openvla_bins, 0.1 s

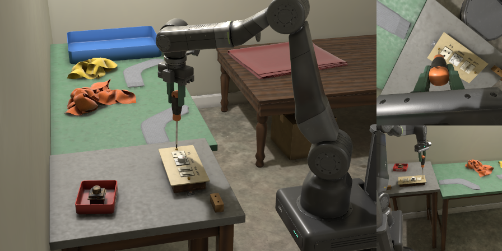R -38 -80 1794, 1 89 46, 78 28 -56, 31. Base. Camera 960, -1 -89 -45

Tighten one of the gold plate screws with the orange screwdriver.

128 128 128 128 89 108 50 128 128 128
